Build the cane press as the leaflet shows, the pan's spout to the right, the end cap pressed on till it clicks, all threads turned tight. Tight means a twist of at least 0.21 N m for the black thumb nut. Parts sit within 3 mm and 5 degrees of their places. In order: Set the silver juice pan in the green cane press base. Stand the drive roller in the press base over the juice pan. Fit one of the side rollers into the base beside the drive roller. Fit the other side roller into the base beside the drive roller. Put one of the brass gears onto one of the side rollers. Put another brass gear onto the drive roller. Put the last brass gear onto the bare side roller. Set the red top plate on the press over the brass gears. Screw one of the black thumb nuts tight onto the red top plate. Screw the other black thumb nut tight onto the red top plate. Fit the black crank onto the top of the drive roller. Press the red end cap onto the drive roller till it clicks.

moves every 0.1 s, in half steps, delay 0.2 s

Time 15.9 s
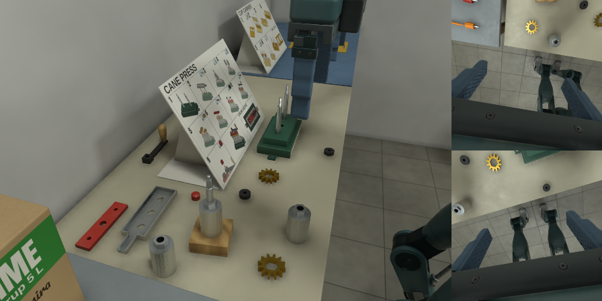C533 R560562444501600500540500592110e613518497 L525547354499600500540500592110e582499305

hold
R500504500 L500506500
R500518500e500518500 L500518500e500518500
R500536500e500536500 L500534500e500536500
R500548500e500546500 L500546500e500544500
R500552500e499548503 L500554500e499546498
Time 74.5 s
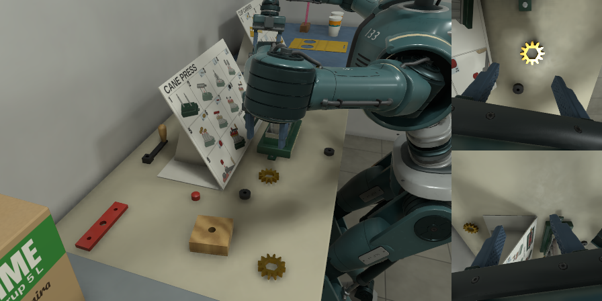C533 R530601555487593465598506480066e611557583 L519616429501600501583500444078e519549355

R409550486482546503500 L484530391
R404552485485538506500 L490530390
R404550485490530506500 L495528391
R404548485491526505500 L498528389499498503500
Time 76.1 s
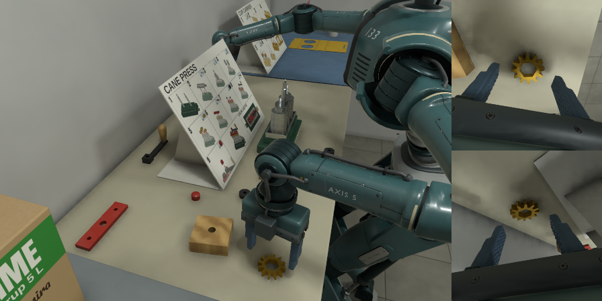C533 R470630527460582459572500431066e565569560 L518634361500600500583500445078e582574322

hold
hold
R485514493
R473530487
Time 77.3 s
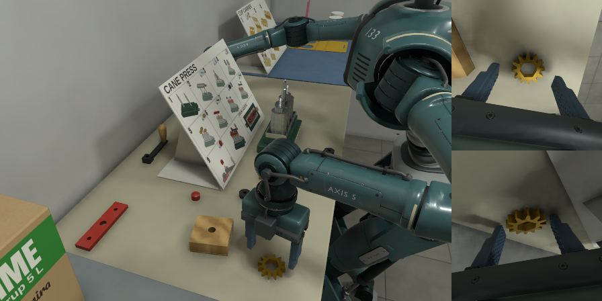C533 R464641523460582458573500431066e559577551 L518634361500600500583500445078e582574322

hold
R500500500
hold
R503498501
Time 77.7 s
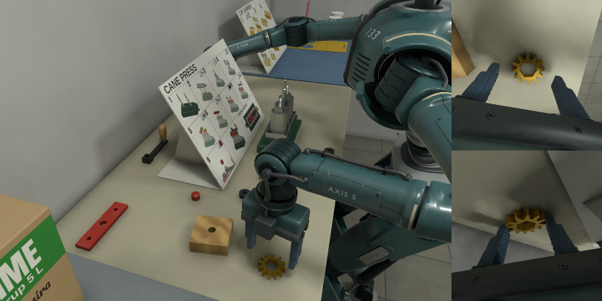C533 R464641523460582458573500431053e559577551 L518634361500600500583500445078e582574322

R507484506
R514470514
R528466530
R543472546
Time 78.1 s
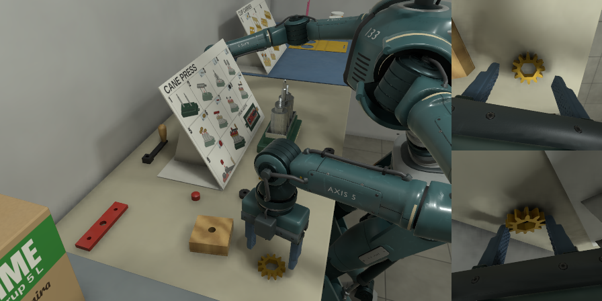C533 R466637525460582459573500431053e560575554 L518634361500600500583500445078e582574322

R549474556
R553476559
R554476558500498500500
R555474554
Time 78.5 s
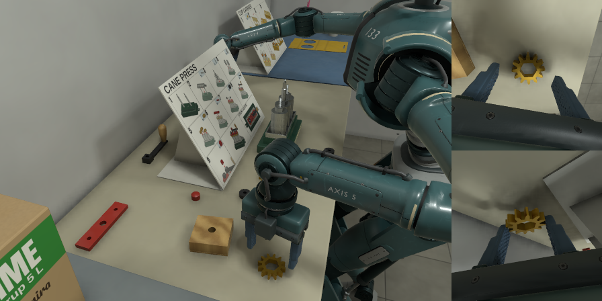C533 R477632538460582459572500431053e571571565 L518634361500600500583500445078e582574322

R559470544500498500500
R567464535500496500500
R581456516499492498500e575470540
R592448499499488498500e578470537
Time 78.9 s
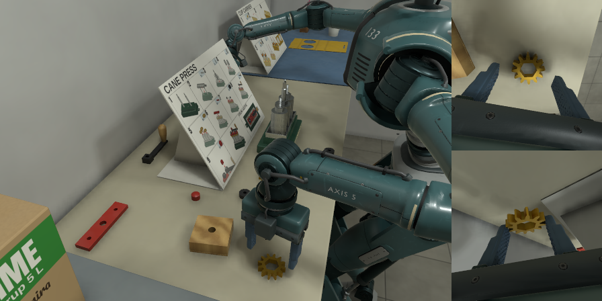C533 R489626546461582458574501432053e584568575 L518634361500600500583500445078e582574322

R598444486500488500500e587472531
R597442478500486500500
R596446466499484498500
R594450454499484498500
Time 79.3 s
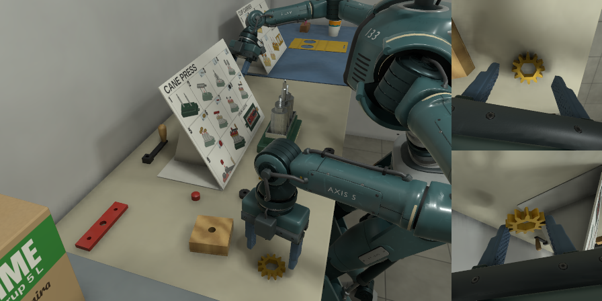C533 R512613544465582455580501440053e603562582 L518634361500600500583500445078e582574322

R585456437499484498500
R578462423499482498500
R569468412499480498500
R564474405499480498500
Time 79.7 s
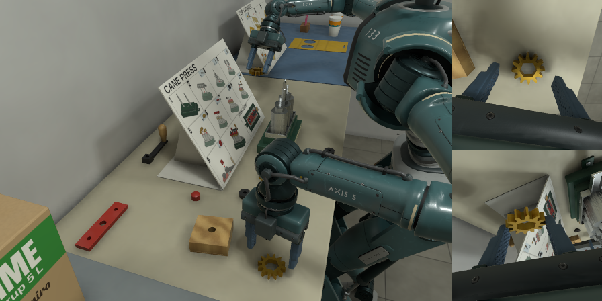C533 R530603530471582451587501450053e615560584 L518634361500600500583500445078e582574322

R560476404498482501500e499488498
R555480408498482501500e490482497
R545484423500484500500
R534486442499490498500
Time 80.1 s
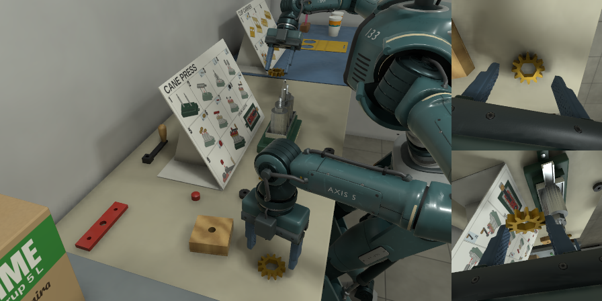C533 R542599510478582447593501463053e616557584 L518634361500600500583500445078e582574322

R518492469499494498500
hold
hold
hold
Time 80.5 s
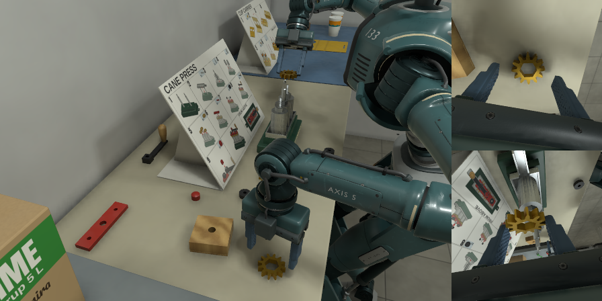C533 R546597504481582447594500466053e613556583 L518634361500600500583500445078e582574322

R495500481
R491500460
R489500449
R488502451498500501500
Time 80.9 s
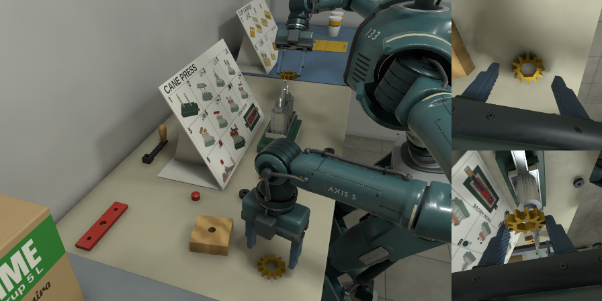C533 R545598499481582447594500466053e609555583 L518634361500600500583500445078e582574322

R492518467
R497532482
R500530494
R499522498
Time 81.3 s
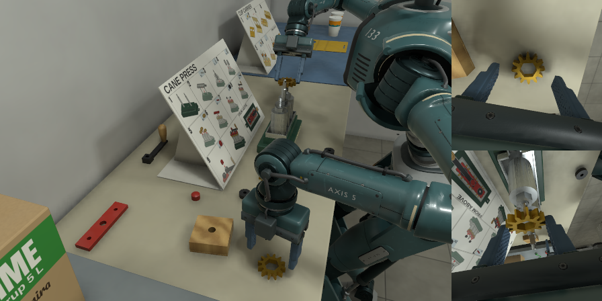C533 R543601493481582446594500466053e601555581 L518634361500600500583500445078e582574322

R500512500
hold
hold
R501500502497500503500
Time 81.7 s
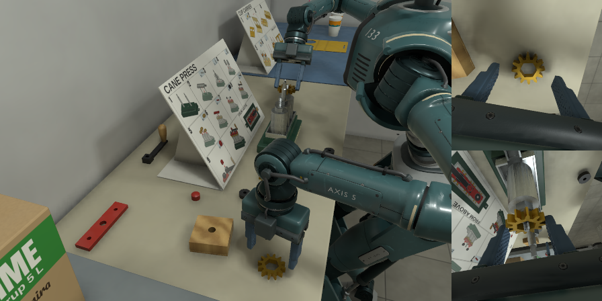C533 R543604492481582446594500466053e601556581 L518634361500600500583500445078e582574322

R500504504492500507500
R500506504490500506500
R501506504491500505500
R501506502495500504500
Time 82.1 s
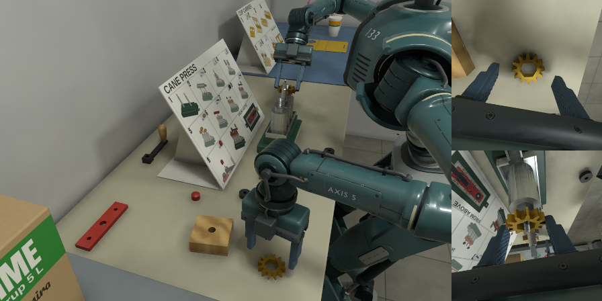C533 R543605493478579442594501466053e604558582 L518634361500600500583500445078e582574322

R500508500
R497504497
R496502495
R500502494502500499500e490492497
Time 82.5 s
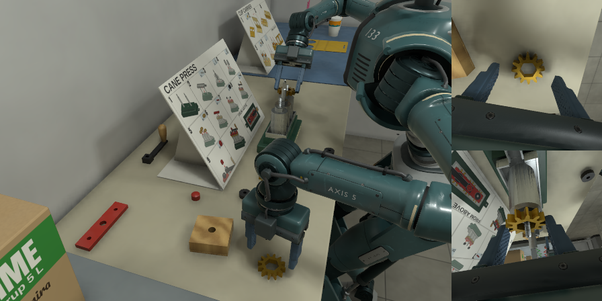C533 R543606493477577440594502466053e605560582 L518634361500600500583500445078e582574322

R502504493504500499500e488488496
R500508496509500495500
R500510500512500491500
hold
